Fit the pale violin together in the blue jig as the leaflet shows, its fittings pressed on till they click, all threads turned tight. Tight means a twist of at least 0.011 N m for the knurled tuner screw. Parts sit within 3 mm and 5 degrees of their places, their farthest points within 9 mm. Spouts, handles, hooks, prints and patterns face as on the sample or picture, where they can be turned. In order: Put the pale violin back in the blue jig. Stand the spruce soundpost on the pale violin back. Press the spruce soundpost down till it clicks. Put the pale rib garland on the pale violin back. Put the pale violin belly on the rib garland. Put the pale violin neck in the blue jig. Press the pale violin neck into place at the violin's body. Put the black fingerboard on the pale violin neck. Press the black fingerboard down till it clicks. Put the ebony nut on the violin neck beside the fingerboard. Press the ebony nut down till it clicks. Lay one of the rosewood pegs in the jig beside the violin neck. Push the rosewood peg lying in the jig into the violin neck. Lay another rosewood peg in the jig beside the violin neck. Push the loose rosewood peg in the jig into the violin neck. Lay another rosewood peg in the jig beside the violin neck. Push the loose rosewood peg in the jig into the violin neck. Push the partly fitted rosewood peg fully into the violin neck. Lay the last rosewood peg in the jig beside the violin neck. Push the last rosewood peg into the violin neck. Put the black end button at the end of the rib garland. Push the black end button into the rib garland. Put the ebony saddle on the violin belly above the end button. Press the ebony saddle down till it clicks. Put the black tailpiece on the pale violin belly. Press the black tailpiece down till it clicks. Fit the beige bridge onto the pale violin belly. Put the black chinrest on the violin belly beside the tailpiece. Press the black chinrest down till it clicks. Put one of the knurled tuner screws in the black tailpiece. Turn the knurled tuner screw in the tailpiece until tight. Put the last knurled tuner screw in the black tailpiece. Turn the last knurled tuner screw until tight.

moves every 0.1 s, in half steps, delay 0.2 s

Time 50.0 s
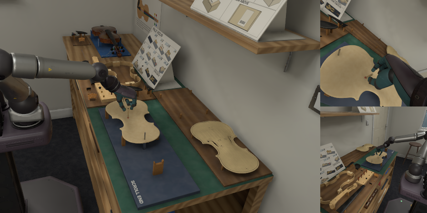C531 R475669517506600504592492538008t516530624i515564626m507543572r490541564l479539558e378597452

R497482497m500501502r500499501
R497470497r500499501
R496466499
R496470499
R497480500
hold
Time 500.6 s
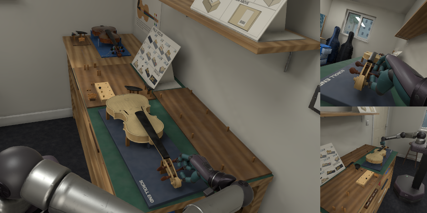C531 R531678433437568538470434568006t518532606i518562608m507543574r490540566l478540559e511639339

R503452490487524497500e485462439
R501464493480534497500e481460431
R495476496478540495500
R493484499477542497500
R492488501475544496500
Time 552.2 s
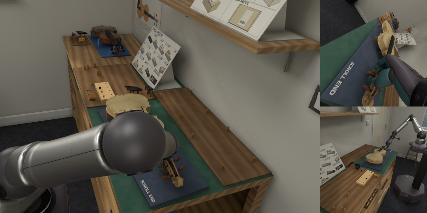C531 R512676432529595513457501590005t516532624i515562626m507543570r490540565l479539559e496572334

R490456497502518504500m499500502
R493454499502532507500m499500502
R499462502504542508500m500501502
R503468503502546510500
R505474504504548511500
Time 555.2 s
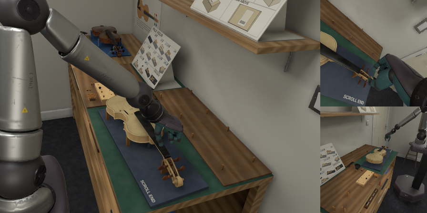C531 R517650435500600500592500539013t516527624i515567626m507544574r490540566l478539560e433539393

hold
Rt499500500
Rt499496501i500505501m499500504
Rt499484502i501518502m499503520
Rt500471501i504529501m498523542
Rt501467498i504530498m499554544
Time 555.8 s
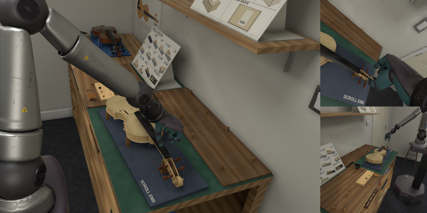C531 R517650435500600499592500539022t515522625i516574627m506543582r490540566l478539560e433539393

Rt501477496i506520496m501552526
Rt500488497i505509497m502538506
Rm502516500
hold
B500501500
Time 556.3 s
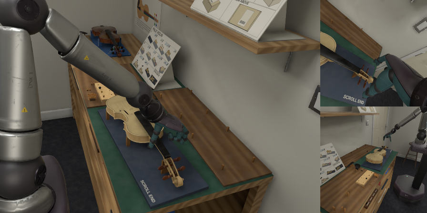C531 R517650435500600499592500539096t515488623i523601626m506604625r490540566l478539560e433539393

Rm500501500 B500504500
B500509500
B500516500
B499523501
R497498500 B499530501
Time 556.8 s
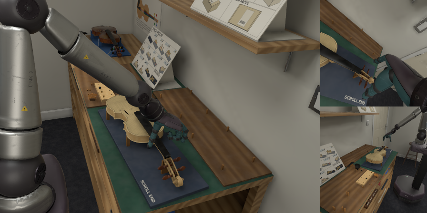C531 R516650438500600500592500539096t515487623i523601626m507606625r490540566l478539560e431539397

B499536501
B499541501
B499546501
B499551501
B499555501
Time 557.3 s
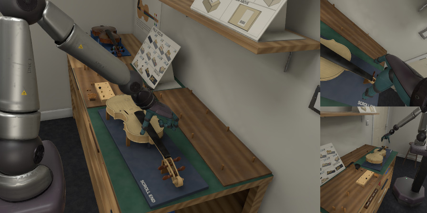C531 R507649457500600500592500539096t515487623i523601626m507606625r490540566l478539560e423539416

B499559501
B499563502
B498566502
B498568502
B499569501
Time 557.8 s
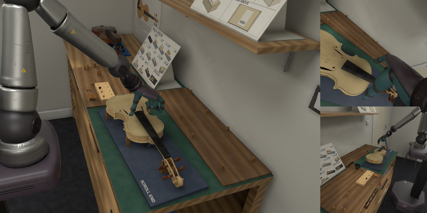C531 R493649488500600500592500540096t515487623i523601626m507606625r490540566l478539560e409539446

B499571501
B498571501
B498571502
B498570502
B499569502
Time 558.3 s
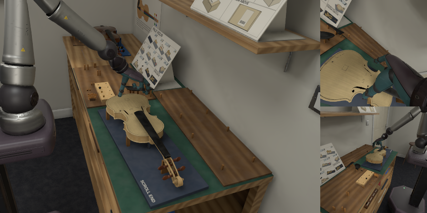C531 R477649524500600499591500540096t515487623i523601626m507606625r490540566l478539560e394539482

B499566501
B499563501
B498560501
B498557502
B499552502
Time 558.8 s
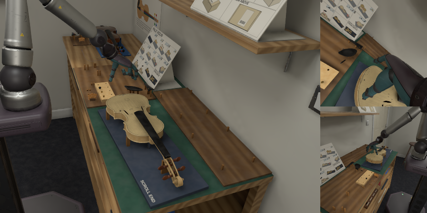C531 R462649558500600499591500541096t515487623i523601626m507606625r490540566l478539560e379539514

B499547501
B499542501
B499537501
B500531501
B500524500
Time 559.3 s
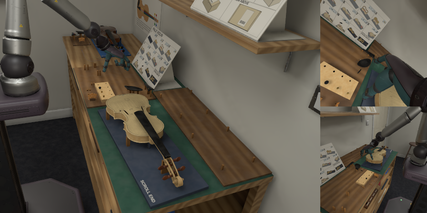C531 R451649581500600499591500541096t515487623i523601626m507606625r490540566l478539560e368539537

B500517500
B499511500
hold
hold
hold
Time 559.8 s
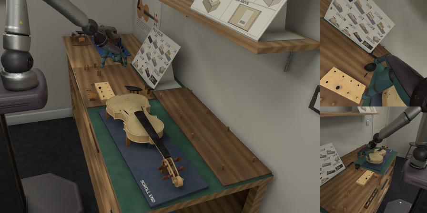C531 R447649589500600499591500541096t515487623i523601626m507606625r490540566l478539560e364539545

hold
hold
hold
hold
R490502500t500505502i501499500m500495500
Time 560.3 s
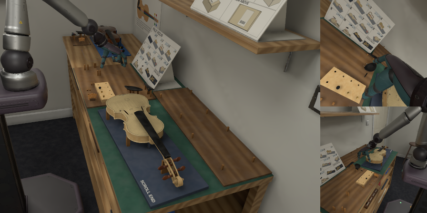C531 R448649589500600499591500541096t515487623i523601626m507606625r490540566l478539560e364539545

R479508504t500512502i501491500m500488500
R461520510500502500500t500512501m500488500
R446532516t500511500i500494498m500488500
R434550521i500493499m500488500
R428568522502504501500i500489500m500488500
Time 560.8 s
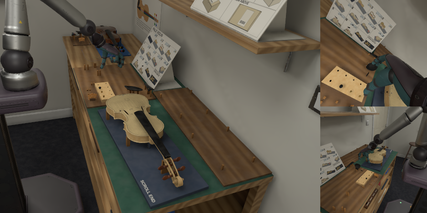C531 R443652590500600499591500541077t515500626i524592626m507593625r490540566l478539560e361540547

R432586520t500504498i500488500m500488500
R442598515t500510500i500488500m500488500
R456598511t500512500i500488500m500488500
R468588508t500512500i500489500m500490500
R478568505t500510500i500494500
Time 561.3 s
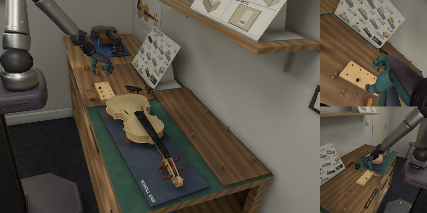C531 R430669595500600500592500539046t515512625i524574626m507573625r490540566l478539560e358546560

R484550500t500510500i500496500
R491528498501502498500t500501500i500497500m500498500
Rt500505499i499495499m500496499r500500498l501501499
Rt500502500i500499500m500499500r501500500l501500500
R498500499500500500500t500508499i500498499m500498499r500500499l500500499
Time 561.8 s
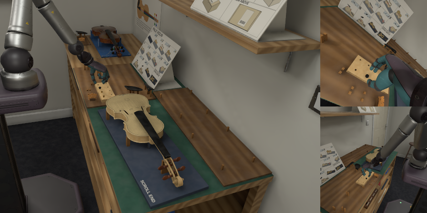C531 R428679596500600500592500539027t515523624i524565625m507565625r490540566l479539559e360551567

Rt500503500i500503500m500502500r500500501l500500501
hold
hold
hold
hold
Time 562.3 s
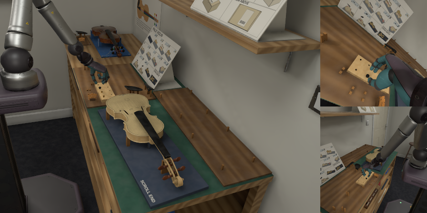C531 R427679596500600500592500539024t515528624i523567625m507566625r490540566l479539560e360552567

R501498496
hold
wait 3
R498508499
R498518499
R498528499
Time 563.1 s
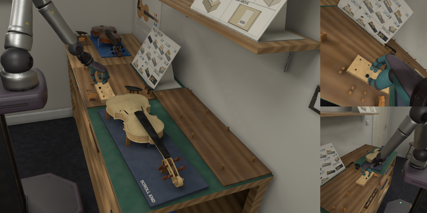C531 R428679595500600500592500539024t515528624i523567625m507566625r490540566l479539560e361552567

R500534497
R498534496
R498528496
hold
R498508499
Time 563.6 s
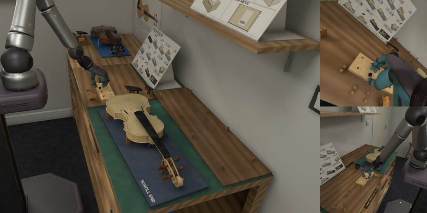C531 R427685595500600500592500539024t515528624i523567625m507566625r490540566l479539560e364555572

hold
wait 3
R497500500t500504500i500496500m500496500
hold
Rt500504500i500496500m500496500
Rt500503500i500496500m500495500
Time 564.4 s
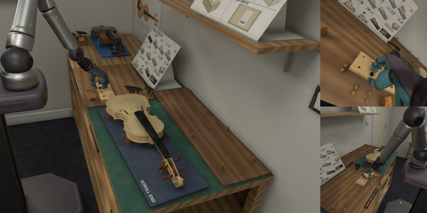C531 R427686596500600500592500538020t515530624i523565625m507564625r490540566l479539560e364556572

Rt500503500i500495500
Rt500503500i500495500m500495500
Rt500503500i500495500m500495500
Rt500504500i500494500m499500500
Rt500499500i500494500m500501500
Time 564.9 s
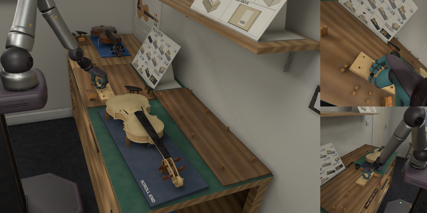C531 R427686596500600500592500538010t515534624i524559626m507558625r490540566l479539560e364556572

Ri500494500
Rt500503499i500498499m500497499l500500499
Rt500509498i499497498m500495498r500500498l500500498
Rt501513496i498496497m499493497r500500497l501500497
R498500496i499495498r500500497
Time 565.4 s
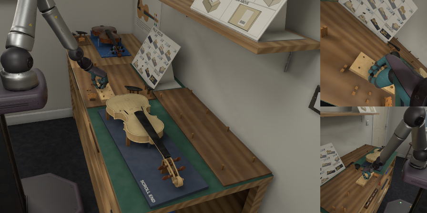C531 R427686596500600500592500538006t515535624i524554626m506558626r490540566l479539559e364556572

Rr500500497l501501497
Rt500509497m500493497r500500497
Ri499497499r500500497l500500498
Rr500500497l500500498
hold
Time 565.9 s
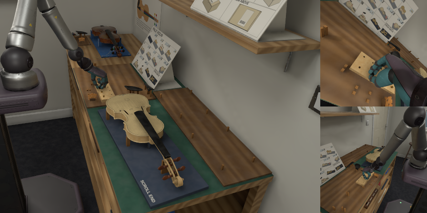C531 R427686596500600500592500539003t516537624i524552625m506558625r490540561l479540555e364556572

Rr500501497l500501498
hold
Rt499507498i499498499m500494498
Rt500502499i500499499m500498499r500500501
Rt500499500i500501500m500501500l500499501
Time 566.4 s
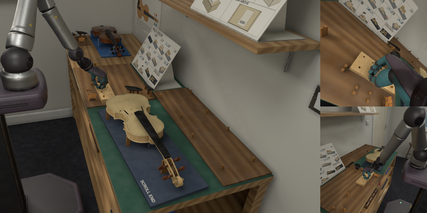C531 R427686596500600500592500539003t516537624i524552625m506558625r490541557l479541552e364556572

Rt500497500i500503500m500503500r500499501
Rt500496500i500505500m500505500
Rm500504500
Rt500499500
Rm500502500
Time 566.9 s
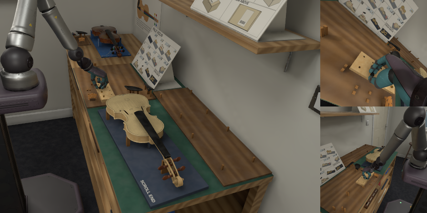C531 R427686596500600500592500539012t516533624i524557624m506562625r490540559l478540553e364556572

hold
R501498496
hold
R502498494
R501500496t500499500i500504500m500499500r500500503l500500502
Rr500500504l500500503
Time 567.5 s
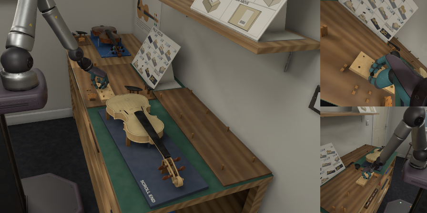C531 R427686595500600500592500539013t516533624i524558625m506564625r490540559l478540553e365556572

Rt499498501i500504501r500499503l500500503
Rr500500502l500500503
Rt500504500i500497500m500496500r500501504l501499504
Rt500506500i500496500
Ri500496500m500496500
Rt500504500i500496500m500496500
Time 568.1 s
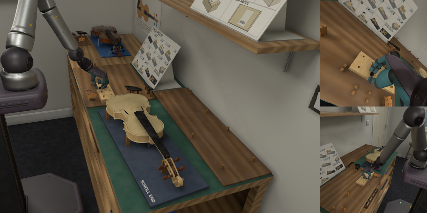C531 R427686595500600500592500539012t515533624i524560625m506561625r491540565l479539559e365556572

Rt500506499i500495500m500496500
Rt500501499i499500500m500498500
Rt500506498i499499499m500499499l500500499
Rt501510497i499497498m500498498r500500497l500500498
R500500497t501513496i499495498m500496498l501500497
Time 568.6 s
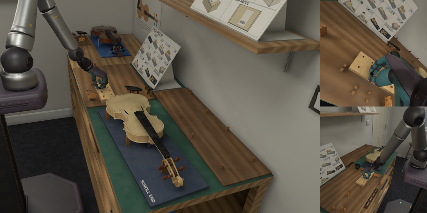C531 R427686595500600500592500539007t515535625i524557626m506557625r490540566l479539560e365556572

Rt501510497i499496499m500497499r500500497
Rt500508497m500498499r500500497l501500497
Rt500507498
Rt500508498m500497499r499500497
Rt501510497l500501498
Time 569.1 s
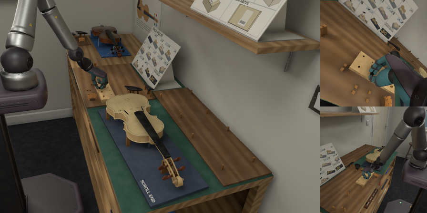C531 R427686595500600500592500539006t515537624i523557625m506557625r491540562l480539556e365556572

hold
Rt501511496i499495498m500496498r500501498l500501498
hold
R501494498
R500482497r500501498l500501499
R501468496496498502500
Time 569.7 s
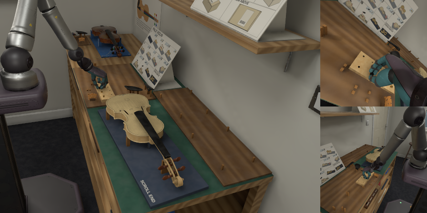C531 R427686595500600500592500539005t515537624i523557625m506557625r490541558l479540553e365556572

R505454491489492504500
R514446486481486505500
R521444481472480509500r500501499l500501499
R527446476464476510500
R528448474460472511500
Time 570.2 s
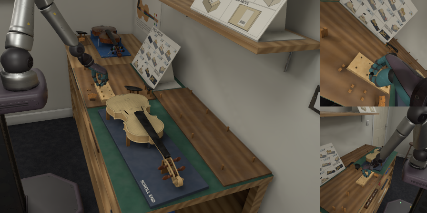C531 R429679594498600493590504543005t515538624i523557625m506557625r490542557l478541552e362551566

R530450473458470510500
R530456473458472510500
R530462473458472510500
R527468473460472511500
R527476473460470511500
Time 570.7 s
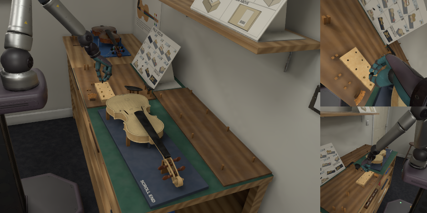C531 R434669588495594466580524555005t515538624i523557625m506557625r490542556l478542551e364548562

R527482473459470513500
R526490474457470512500
R526494474458472510500
R526500474458472510500
R524504473460472511500
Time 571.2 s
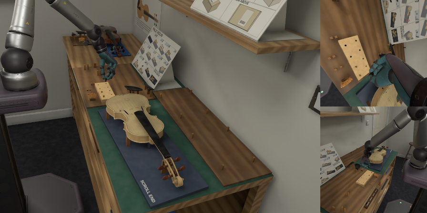C531 R440665582497580440565547560005t515538624i523557625m506557625r490542556l478542551e369550565

R524508473460472511500
R524508473460472511500
R524510473458470510500
R523510472458470510500
R523512472458470510500t500510497r499501500
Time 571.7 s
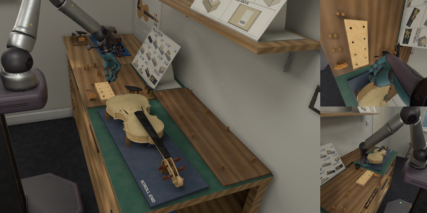C531 R445666577506560420549568555005t515538624i523557625m506557625r490542556l478542551e373556572

R523512472458472510500
R523512472460472511500
R523512472460472511500
R521510471460470511500
R522510469458470510500
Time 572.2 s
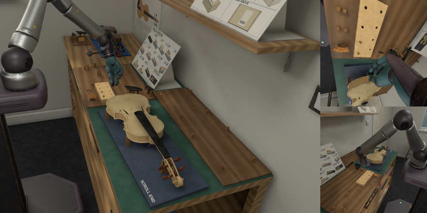C531 R450667571519536409534585541005t515538624i523557625m506557625r490543556l478542551e377564579

R522510469458470510500
R522512469458472510500
R521518468460474511500
R523530465464476510500
R520538465474482507500
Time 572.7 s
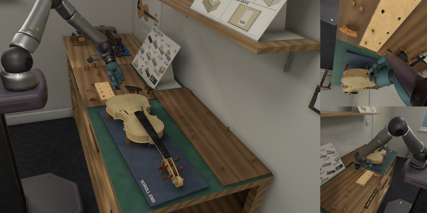C531 R456669565536512407521596520005t515538624i523557625m506557625r490543556l478542551e378573585

R517542470
R509534479493494502500
hold
R501510493
hold
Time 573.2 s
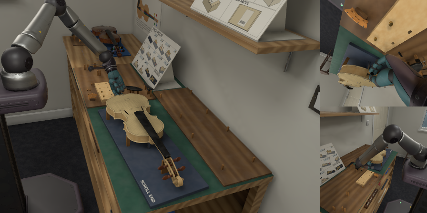C531 R460675560545500411515599508005t515538624i523557625m506557625r490543556l478542551e381580589

hold
hold
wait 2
R499496494
R500496490502500501500
R501494486
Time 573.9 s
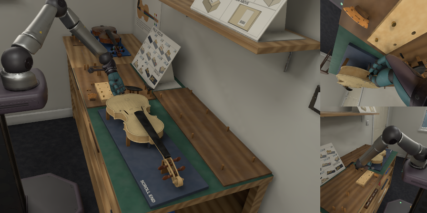C531 R460676560545500411515599508005t515538624i523557625m506557625r490543556l478542551e381581589

R503494484503500500500
hold
hold
hold
hold
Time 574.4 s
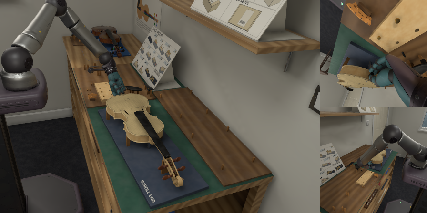C531 R460675558545501411515598509005t515538624i523557625m506557625r490543556l478542551e381579588

hold
R501500496
R503500493
R505502491
R505502491499500502500
R505502491
R502502491
R503498493
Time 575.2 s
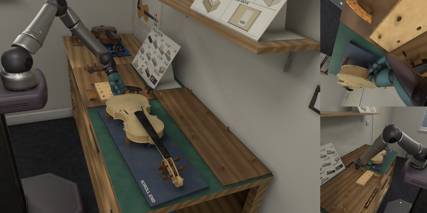C531 R461676557545501411515599509005t515538624i523557625m506557625r490543556l478542551e382580588

hold
R501494493
hold
R496496492
R496500492
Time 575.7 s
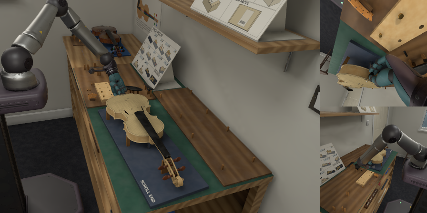C531 R461676556545501411514599508005t515538624i523557625m506557625r490543556l478542551e382579588

R499502492
R503502493
R505500494e499506504
R505496494
R502496491
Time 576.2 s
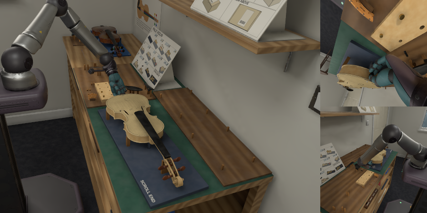C531 R461676556545501411514599508005t515538624i523557625m506557625r490543556l478542551e382580588

R500496490
R499498489t501509497m500495497
R499500489
R502502488
hold
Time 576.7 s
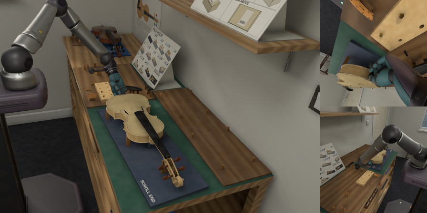C531 R461676556545501411514599508005t515538624i523557625m506557624r490543556l478542551e382580588

R506500489
R506498489
R504496488m500496499
R502494488
R498498493
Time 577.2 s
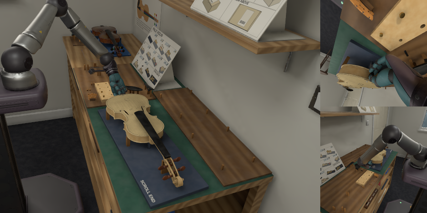C531 R462676555545501411514599508005t515537624i523557625m506556623r490543556l478542551e382580588

Rt500504499i500496499
hold
R500500497t501507498
R500500497m500499500
hold
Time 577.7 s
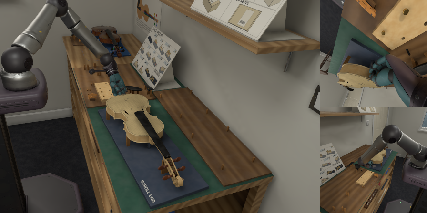C531 R462676554545501411514599508000t515542623i524555624m506554623r490543556l478542551e382580588

Rm500498500
Ri499496499
hold
Rm500498499
Rt501506498
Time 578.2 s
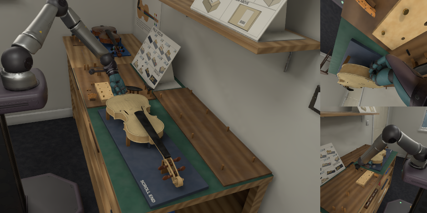C531 R462676554545501411514599508000t515544623i524555625m506553624r490543556l478542551e382580588

R496498502
R495498506
R491498511t501506498
R492500514
R492500514
